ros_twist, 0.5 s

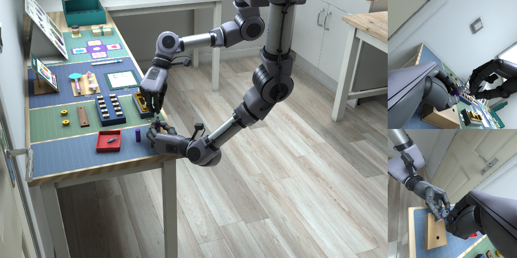R 294 -114 122, 1 -1 -100, 61 80 0, 4, tips 15 37 124, 21 55 126, 5 56 125, -12 42 57, -28 39 51. L 299 -78 75, 14 -99 0, -99 -14 0, 10, tips 15 -34 124, 21 -58 125, 5 -59 124, -12 -43 55, -28 -40 51. Base. Camera 444 1184 854, -18 -83 -53, -98 21 1

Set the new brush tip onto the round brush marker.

right_twist: {linear: {x: 0.004, y: 0.044, z: 0.048}, angular: {x: 0.00, y: 0.00, z: 1.32}}
right_gripper: {position: 0.000}
right_thumb: {thumb_x: 0.000, thumb_y: 0.000, thumb_z: 0.000}
right_index: {index_x: 0.000, index_y: 0.000, index_z: 0.000}
right_middle: {middle_x: 0.000, middle_y: 0.000, middle_z: 0.000}
right_ring: {ring_x: 0.000, ring_y: 0.000, ring_z: 0.000}
right_little: {little_x: 0.000, little_y: 0.000, little_z: 0.000}
left_twist: {linear: {x: 0.000, y: 0.000, z: 0.000}, angular: {x: 0.00, y: 0.00, z: 0.00}}
left_gripper: {position: 0.000}
left_thumb: {thumb_x: 0.000, thumb_y: 0.000, thumb_z: 0.000}
left_index: {index_x: 0.000, index_y: 0.000, index_z: 0.000}
left_middle: {middle_x: 0.000, middle_y: 0.000, middle_z: 0.000}
left_ring: {ring_x: 0.000, ring_y: 0.000, ring_z: 0.000}
left_little: {little_x: 0.000, little_y: 0.000, little_z: 0.000}
cmd_vel: {linear: {x: 0.000, y: 0.000}, angular: {z: 0.000}}
